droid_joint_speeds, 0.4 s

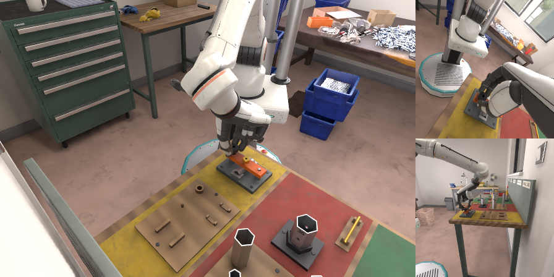R joints 6 31 81 -29 127 161, 545 -10 73, -1 0 -100, -83 55 1, 20, tips 21 46 176, 34 88 178, 9 86 177, -15 61 79, -31 59 72. Torso joints 430. Base. Camera 1096 -1 556, -76 -12 -64, -17 99 2

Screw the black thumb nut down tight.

[-0.02, 0.01, -0.03, -0.09, 0.07, -0.10, 0.84, -0.005, -0.045, 0.013, 0.006, 0.032, 0.009, -0.001, 0.021, 0.007, 0.000, 0.000, 0.000, 0.000, 0.000, 0.000, 0.000, 0.000, 0.000, 0.000]
